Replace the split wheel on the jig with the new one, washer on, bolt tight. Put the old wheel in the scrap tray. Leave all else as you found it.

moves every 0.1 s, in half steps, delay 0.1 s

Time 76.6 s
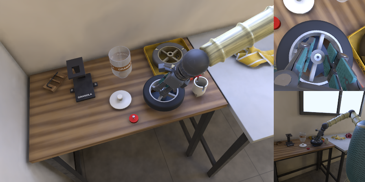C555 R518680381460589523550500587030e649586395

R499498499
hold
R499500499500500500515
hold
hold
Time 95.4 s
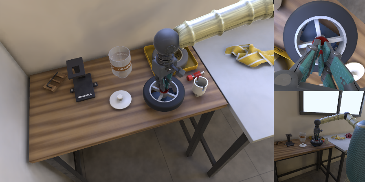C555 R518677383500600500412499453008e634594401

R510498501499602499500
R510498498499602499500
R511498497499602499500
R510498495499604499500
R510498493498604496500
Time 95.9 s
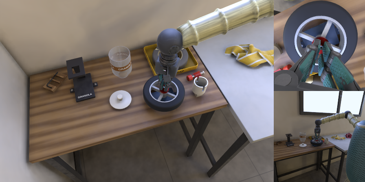C555 R521677383499600500412499547008e636589399

R508498491498602496500e498482493
R507498490499600499500
R504498490499598499500
R502498489499598499500
R501498490499598499500
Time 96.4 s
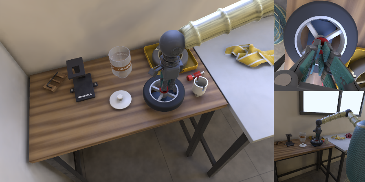C555 R522677381499600500488500599008e636584397

R500498489499600499500
R497496489499602499500e486474489
R495496490497604497500
R494496492497604497500
R493498493499604499500
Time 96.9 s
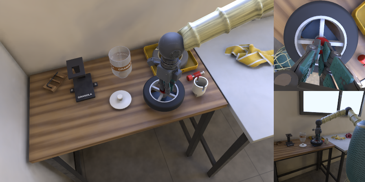C555 R521677378500600500574500567008e632576394

R491498495501602499500
R491498497500604497500
R490498499499606499500e477466481
R492498500499600499500e477468481
R493498502500582500500
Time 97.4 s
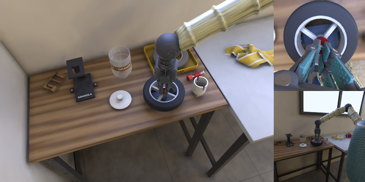C555 R519677378500600500597500475008e626566389

R494498500501556499510
R499498499501526499500
R499496499500506500500
R500498500
hold
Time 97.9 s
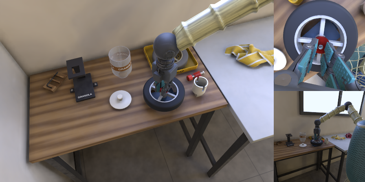C555 R518677378500600500577500436018e622561385

hold
hold
hold
R503500497500474500500
R504500496500446500500
R508500497500422500500
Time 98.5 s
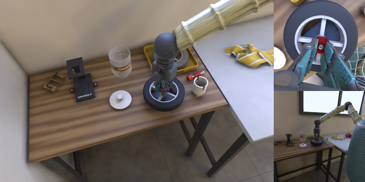C555 R518677378500600500582500443018e623562386

R510500495501404501500
R510500498501394501500
R510498501500392500500
R510498504500396500500
R510500504501398501500
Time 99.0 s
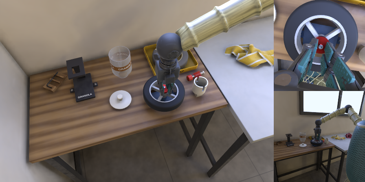C555 R520677377500600500596500528018e629571391

R507500504501398501500
R507500507500398500500e517538516
R503500508500398500500e516536515
R502500510500398500500e512532514
R499500510501398501500
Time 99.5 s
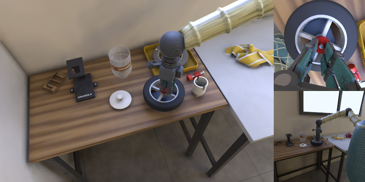C555 R522677379500600500532500595018e635581396

R499500510501398501500
R497500509500398500500
R496500507500398500500
R492500506501398501500
R492500506501398501500
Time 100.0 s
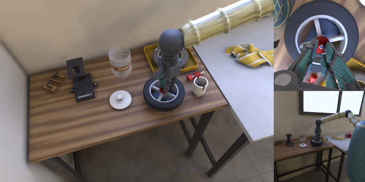C555 R522677382500600500440500580018e636587398

R490498505501398501500
R490498502500398500500
R489500500500398500500
R489500498501398501500
R490500496501398501500
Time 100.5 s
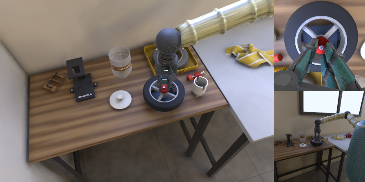C555 R519677383500600500400500496018e635592400

R491500495500398500500e493520507
R490500493500398500500e495522509
R493500490501398501500
R495498490501402501500
R498500490500416500500
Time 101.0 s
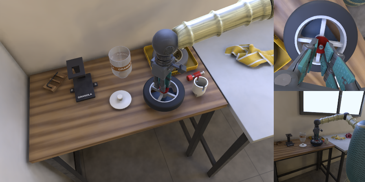C555 R517677382500600500447500415018e633596402

R497500492500436500482
R498500496500464500500
hold
hold
R500498497500506500500
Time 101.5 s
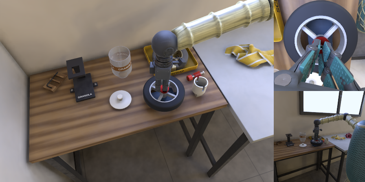C555 R516677381500600500493500400008e632598402

R500498500500526500500
R500498503500550500500
R503498506500576500500
R504498507499594499500
R507498507499600499500e508492497
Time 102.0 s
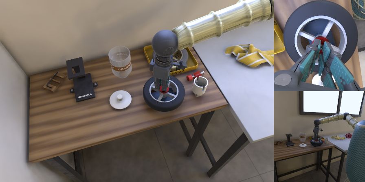C555 R517677382500600500459500409008e633596402

R509498505499602499500
R510498504499602499500
R510498501500602497500
R511498500500602497500
R510498498499602499500
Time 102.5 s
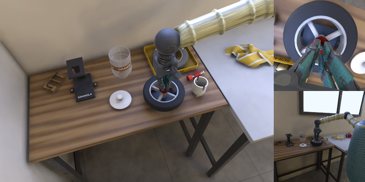C555 R519677383500600500402500482008e634593400

R511498497499600499500e505488494
R510498495500600497500e507488496
R510498493500602497500
R508498491499602499500
R507498490499602499500
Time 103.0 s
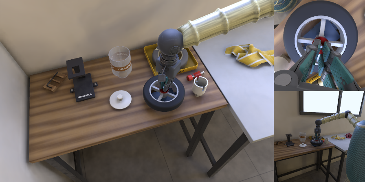C555 R521677382500600500429500570008e636588399

R505498489499602499500
R502498489499602499500
R502498489497602497500e491478492
R500498489497602497500e490478490
R497498489499602499500e488474489
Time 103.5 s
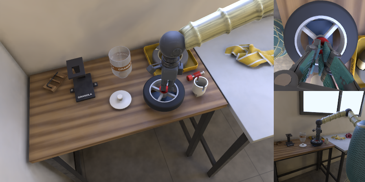C555 R522677380500600500518500598008e635582396

R495498490499602499500
R494498492499602499500
R494498492499602499500
R491498495499604499500
R491498495499606499500e475466482
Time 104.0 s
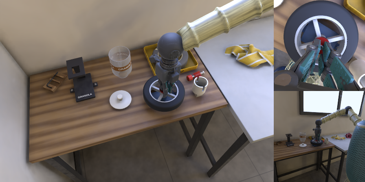C555 R521677378500600500591500541008e631574392

R491498497500608497500e474464481
R490498499500604497500
R492498500499588499500
R494498500500564500510
R497498500500534500500
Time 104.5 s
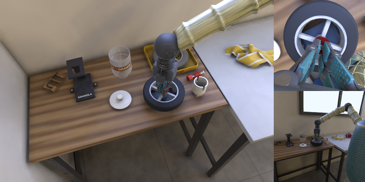C555 R518677378500600500586500449008e624564387

hold
R500500500500502500500
hold
hold
R501498496501474499500
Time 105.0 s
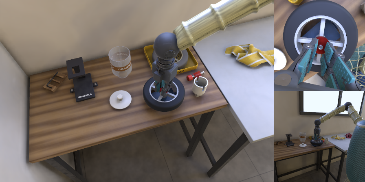C555 R518677378500600500577500436018e623562386

R504498496501446499500
R508500497500420500500
R510500498499402501500
R511500500500396500500
R510500501501396501500
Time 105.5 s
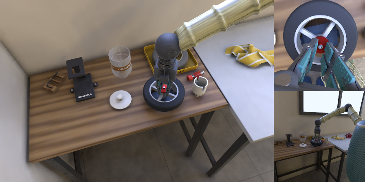C555 R519677377500600500599500488018e627568390

R508500500501396501500
R510500504500398500500
R507500507500398500500e522540518
R506500508501398501500
R503500508501396501500
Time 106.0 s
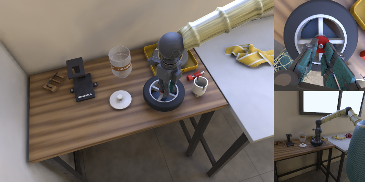C555 R522677378500600500566500575018e633578394

R503500508500396500500
R500500508500398500500
R499500510500400500500
R496498510501400501500
R495500509501400501500
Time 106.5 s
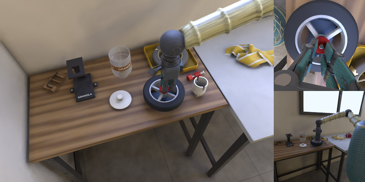C555 R522677381500600500475500597018e636585397

R492500506500398500500
R492500506500396500500
R490500505501396501500
R490500502501398501500
R490500499500398500500e495520509
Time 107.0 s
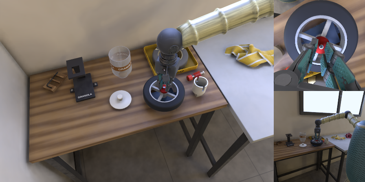C555 R520677383500600500406500534018e636590399

R489500498500398500500e495520509
R490500496501396501500e493518507
R490498493501396501500e495516506
R491498492500398500500
R493500490500398500500
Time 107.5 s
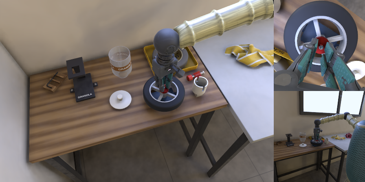C555 R518677383500600500419500441018e634595401

R494500492501398501500
R497500492501410501500
R497498492500430500481
R498500493500460500500
R500500497500486500500
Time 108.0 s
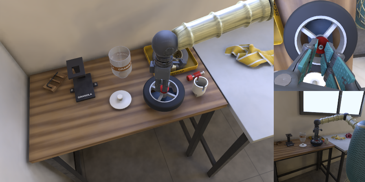C555 R516677381500600500492500400017e632598402

hold
R501500499500502500500
R500500500500522500500
R500500503499546499500
R503500506499572499500
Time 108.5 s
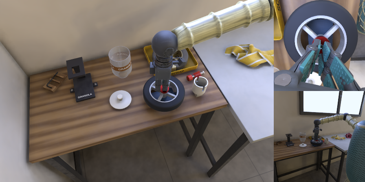C555 R516677381500600500492500400008e632598402

R504500507500592500500e507494498
R507500507500602500500
R509500505499604499500
R510500504499604499500
R511500502499604499500
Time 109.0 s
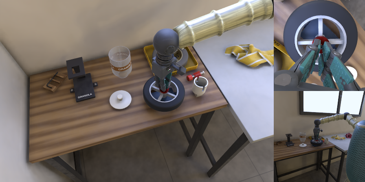C555 R518677383500600500421500439008e634595401

R511500500499604499500
R511500500500604497500e505486494
R511500497500604497500e505486494
R511500494499602499500e505486494
R510500493499602499500e504482493
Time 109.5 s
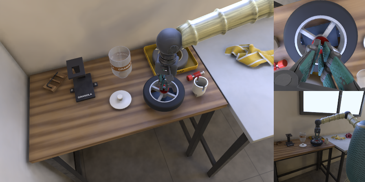C555 R520677383500600500405500532008e636591400

R508500491497602497500e501482493
R507500490499602499500e500480492
R505500489499600499500e497478492
R502500489499600499500e494478492
R502498489499600499500
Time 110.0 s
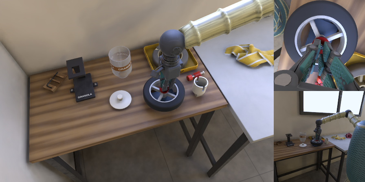C555 R522677381499600500473500596008e636586398

R500498489499602499500
R497498489499602499500
R495498490499602499500
R494498492499604499500e483474489
R493498493499604499500
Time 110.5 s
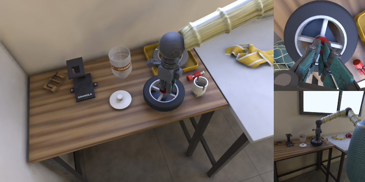C555 R522677378500600500563500577008e633578394

R491498495499604499500
R491500495499602499500
R491500497499604499500
R490500499499606499500
R492500500499596499500e477468481
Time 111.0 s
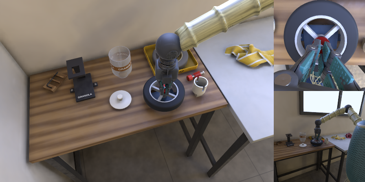C555 R519677377500600500600500490008e627569390

R493500502500576500510
R497500500500548500500
R500500500500520500500
hold
hold
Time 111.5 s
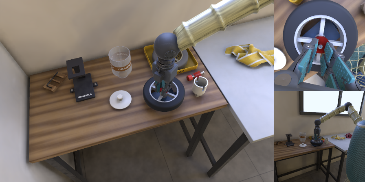C555 R518677378500600500577500436018e623563386

R499498499
hold
hold
R500500500500496500500
R503500497500476500500
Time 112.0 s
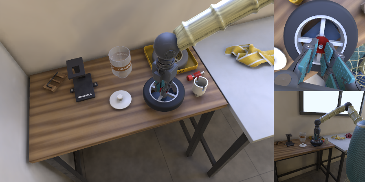C555 R518677378500600500577500437018e623563386

R504500496501450499500
R507500496500422500500
R508500497500402500500
R511500500501394501500
R510498501501394501500
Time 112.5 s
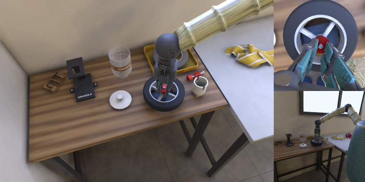C555 R519677377500600500599500487018e627569390

R510500501500396500500
R509500505500396500500e523540519
R507500507500398500500
R506500508501398501500
R504500507501398501500
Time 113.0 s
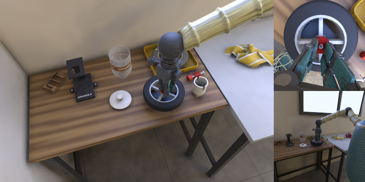C555 R522677378500600500565500576018e633578395

R503500508500398500500
R500500508500398500500
R499500510500398500500
R496498510501398501500
R495500509501398501500
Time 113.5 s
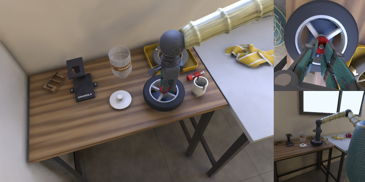C555 R522677381500600500475500597018e636585397

R492500506500398500500
R492500506500398500500e499526510
R490500505501398501500
R490500502501398501500
R490498499500398500500
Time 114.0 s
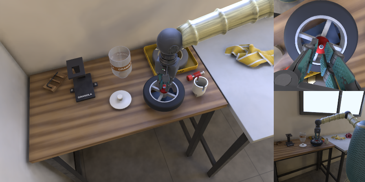C555 R520677383500600500406500534018e636591400

R489498498500398500500
R490500496501398501500
R491500495501398501500
R491500492500398500500
R493500490500398500500
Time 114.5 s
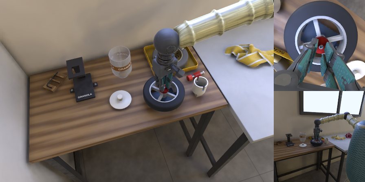C555 R518677383500600500419500442018e634595401

R493500490501402501500
R497500492501416501500e500518506
R498500493500436500482
R498500496500464500500
hold
